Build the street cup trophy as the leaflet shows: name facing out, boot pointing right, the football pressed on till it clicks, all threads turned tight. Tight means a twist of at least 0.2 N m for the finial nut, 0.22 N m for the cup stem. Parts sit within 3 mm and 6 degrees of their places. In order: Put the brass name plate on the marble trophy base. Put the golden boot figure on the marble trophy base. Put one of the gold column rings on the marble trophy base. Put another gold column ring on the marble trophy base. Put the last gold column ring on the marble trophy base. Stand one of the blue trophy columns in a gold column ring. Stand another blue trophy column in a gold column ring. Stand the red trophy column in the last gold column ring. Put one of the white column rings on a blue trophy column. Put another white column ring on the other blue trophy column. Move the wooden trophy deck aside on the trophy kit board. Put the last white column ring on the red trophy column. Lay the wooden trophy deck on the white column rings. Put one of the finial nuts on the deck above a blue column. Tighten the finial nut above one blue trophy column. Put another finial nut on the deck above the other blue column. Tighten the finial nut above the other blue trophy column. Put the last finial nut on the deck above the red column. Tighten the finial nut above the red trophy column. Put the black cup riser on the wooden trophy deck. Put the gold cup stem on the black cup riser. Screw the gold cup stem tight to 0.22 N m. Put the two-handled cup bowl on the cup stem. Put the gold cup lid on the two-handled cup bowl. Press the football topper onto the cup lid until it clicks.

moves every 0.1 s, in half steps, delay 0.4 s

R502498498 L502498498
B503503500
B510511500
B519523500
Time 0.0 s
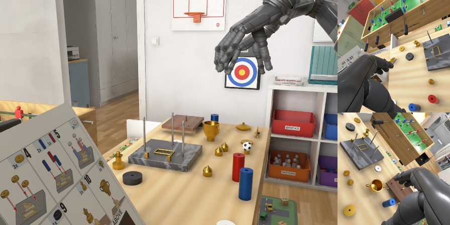C515 R567532514500600500400500496096t515488623i521606624m504606625r487607622l472604602e649473569 L545519432500600500600500504096t515512623i521394624m504394625r487393622l472396602e589491358

B529534501
B535542501
B539546501
B540547500
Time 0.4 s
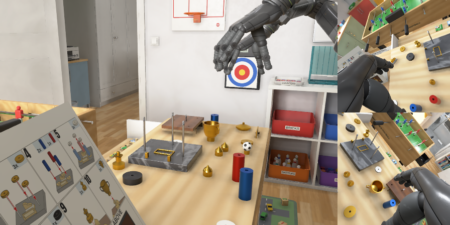C515 R563532509500600499400500496096t515488623i521606624m504606625r487607622l472604602e645472564 L541519427500600499600500504096t515512623i521394624m504394625r487393622l472396602e586491353

B538544501
B533538501
B525529501
B516519500
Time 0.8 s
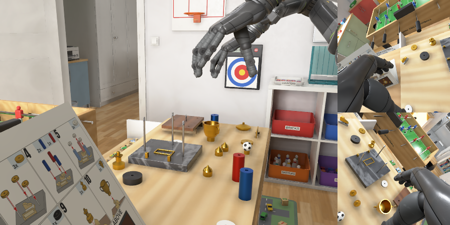C515 R548532490500600500400500496096t515488623i521606624m504606625r487607622l472604602e630473546 L527520408500600500600500504096t515512623i521394624m504394625r487393622l472396602e571491334

hold
hold
hold
hold
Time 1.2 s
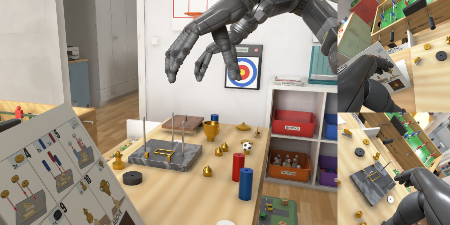C515 R537532476500600500400500495096t515488623i521606624m504606625r487607622l472604602e620473532 L515520393500600500600500504096t515512623i521394624m504394625r487393622l472396602e560490321

hold
hold
hold
hold
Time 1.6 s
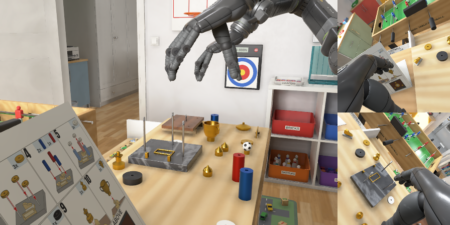C515 R538532478500600499400500496096t515488623i521606624m504606625r487607622l472604602e620473532 L517519395500600500600500504096t515512623i521394624m504394625r487393622l472396602e560490321

hold
hold
hold
hold
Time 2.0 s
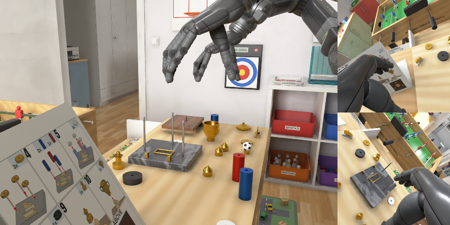C515 R537533477500600500400500496096t515488623i521606624m504606625r487607622l472604602e619473532 L516519394500600500600500504096t515512623i521394624m504394625r487393622l472396602e560491321

Rr500498500
Ri501500500m501500500r500475500l501490505
Ri502500500m502500500r501445484l504460505
Rr502440459l507438484
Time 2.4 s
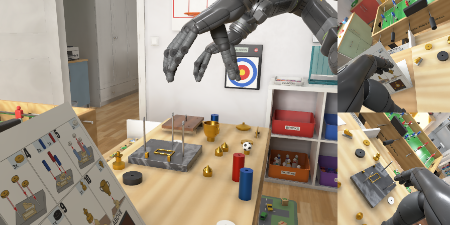C515 R537533477500600500400500496096t515488623i521606624m504606625r487607622l472604602e619473532 L516519395500600500600500504096t515512623i521394624m504394625r487393622l472396602e560491321

Ri502500500r503461446l506447457
Rr502486464l503474456
Rl500497472
Rr500500498l500500492
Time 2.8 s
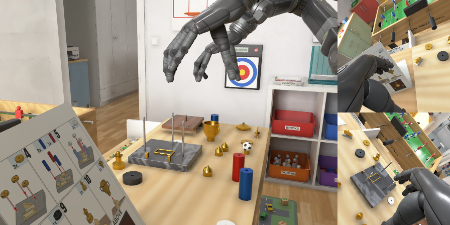C515 R537533477500600500400500496096t515488623i523605624m506606625r489545595l477551599e619473532 L516519395500600500600500504096t515512623i521394624m504394625r487393622l472396602e560491321

Rr500500496l500501496
R502498500
R503500503504498499500r500500498
R507502508507494497500r500500499
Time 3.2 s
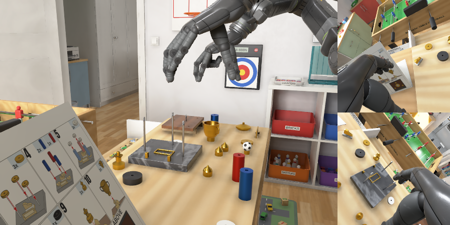C515 R537533477500600500400500496096t515488623i524605624m506606625r490540570l478539562e619473532 L516519395500600500600500504096t515512623i521394624m504394625r487393622l472396602e560491321

R507504514511492494500
R510506521514490493500
R511508525516488491500
R514510530519484490500
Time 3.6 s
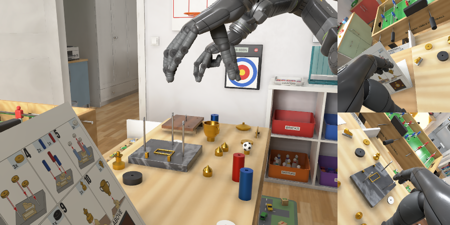C515 R538533478501600503400502493096t515488623i524605624m506606625r490540567l478539560e619473532 L516519395500600500600500504096t515512623i521394624m504394625r487393622l472396602e560491321

R517512534521480488500e506500501
R520512537524476485500e508500502
R524514542524474483500e508500500
R525514544525470479500e506502501
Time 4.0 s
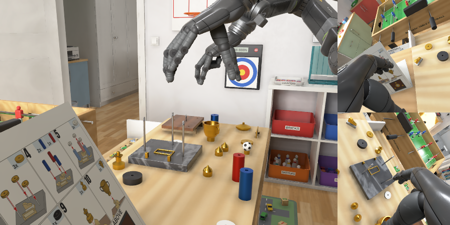C515 R540535484507599514402509485096t515488623i524605624m506606625r490540566l478539560e620474533 L516519395500600500600500504096t515512623i521394624m504394625r487393622l472396602e560491321

R528514549526466477500e508502502
R532512550526462475500e508502502
R536514551524460473500e507504504
R538512551521456470500e508502502
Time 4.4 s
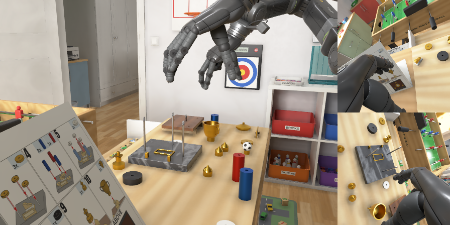C515 R544538492513595529407522472096t515488623i524605624m506606625r490540566l478539560e621474533 L516519395500600500600500504096t515512623i521394624m504394625r487393622l472396602e560491321

R537510553519452467500e508502502
R540510552516450465500e506504501
R540508550514448464500e505504503
R541508546510444463500e507504504
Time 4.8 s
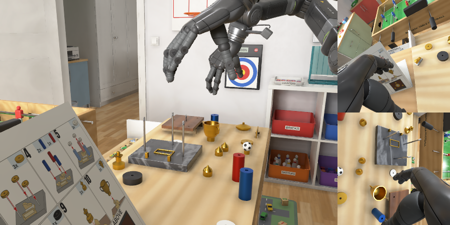C515 R551541505520584550426546451096t515488623i524605624m506606625r490540566l478539560e623475534 L516519395500600500600500504096t515512623i521394624m504394625r487393622l472396602e560490321

R542506544504442464500e508504502
R542506542500440463500e508506502
R540506540496440464500e508506502
R539506535492438463500e507504504
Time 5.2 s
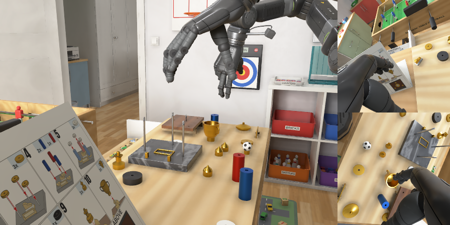C515 R558542514519576563455563437096t515488623i524605624m506606625r490540566l478539560e625475534 L516519395500600500600500504096t515512623i521394624m504394625r487393622l472396602e560490321

R538506531485440466500e505506503
R537504527481440467500e507504504
R536506524478442469500e507506504
R533506519475442472500e506504501
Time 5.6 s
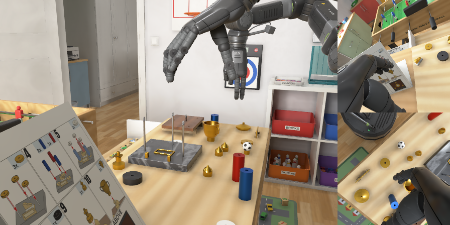C515 R565544522511574567499567426096t515488623i524605624m506606625r490540566l478539560e627477535 L516519395500600500600500504096t515512623i521394624m504394625r487393622l472396602e560491321

R531506515473444476500e506506501
R532504511470448477500e508506502
R531504509468452479500e505506503
R529504506467454481500e505506503
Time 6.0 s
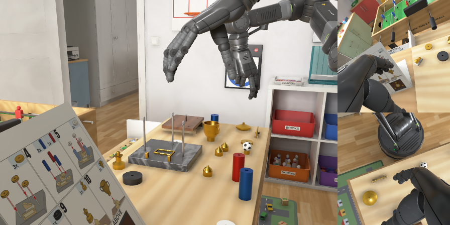C515 R572547527501583556546549426096t515488623i524605624m506606625r490540566l478539560e628478535 L516519395500600500600500504096t515512623i521394624m504394625r487393622l472396602e560491321

R526502504467458484500e505504503
R525502499468462487500e505504503
R523502499470466489500e503504503
R521502498471468492500e503506503
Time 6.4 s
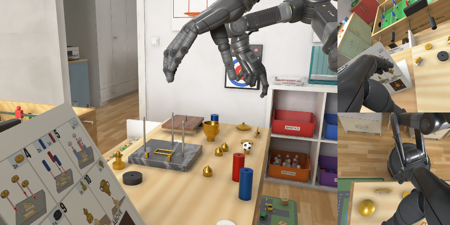C515 R577548529497593536574526438096t515488623i524605624m506606625r490540566l478539560e630479536 L516519395500600500600500504096t515512623i521394624m504394625r487393622l472396602e560491321

R517500498473472494500e504504501
R515498495477478495500e504504501
R513498497480482496500e502502500
R511498496484486497500e502502502
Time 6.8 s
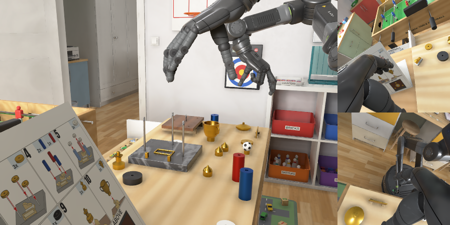C515 R581549528498598518586511451096t515488623i524605624m506606625r490540566l478539560e631480536 L516519395500600500600500504096t515512623i521394624m504394625r487393622l472396602e560491321

R509498498488488497500e500502502
R507498497492492498500
hold
hold
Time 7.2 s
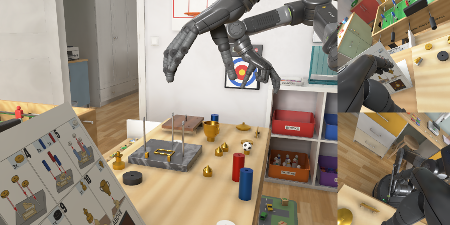C515 R583549527499600504593502462096t515488623i524605624m506606625r490540566l478539560e631480536 L516519395500600500600500504096t515512623i521394624m504394625r487393622l472396602e560491321

hold
hold
hold
R503496497
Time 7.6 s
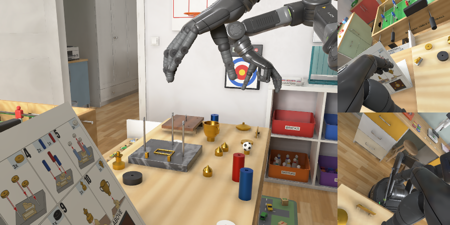C515 R584549527500600500594500465096t515488623i524605624m506606625r490540566l478539560e632480537 L516519395500600500600500504096t515512623i521394624m504394625r487393622l472396602e560491321

R503494495
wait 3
R502522500t500503501i500494501m500497500
R502550500t500508501i500489501m500492500
R502582498t500512501i500486501m500488500
R500600498t500511501i500488500m500488500e476540517
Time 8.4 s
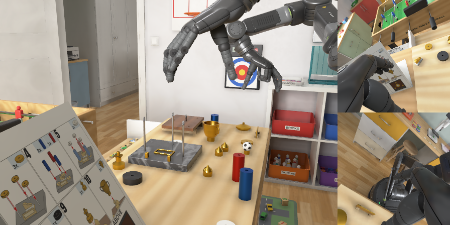C515 R584549526500600500594500465096t515488623i524605624m506606625r490540566l478539560e632480536 L516519395500600500600500504096t515512623i521394624m504394625r487393622l472396602e560491321

R502610498t500512500i500489500m500488500
R502606498t500512500i500489500m500488500
R502588498t500511500i500489500m500488500
R502566498t500511500i500489500m500488500
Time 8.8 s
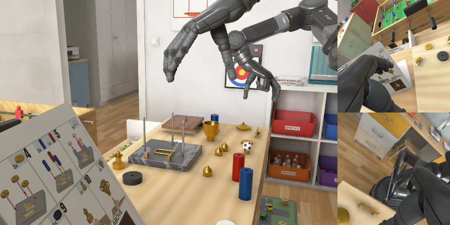C515 R584563527500600500594500465078t515499624i524591626m506595625r490540566l478539560e629486539 L516519395500600500600500504096t515512623i521394624m504394625r487393622l472396602e560491321

R502534498t500510500i500488500m501488500
R502512498t500510500i500487500m501488500
Rt500509500i500494500m500488500
Rt500510500i500495500m500495500
